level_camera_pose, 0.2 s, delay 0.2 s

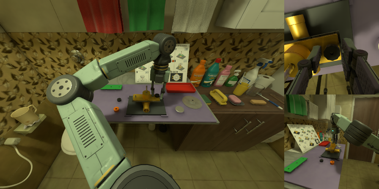R 83 333 397, 0 100 0, 98 0 -22, 34. Base. Camera 438, 0 65 76, 100 0 0
R521583349500600500598500478034 B500500500

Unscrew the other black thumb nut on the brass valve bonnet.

R521583349500600500542500409034
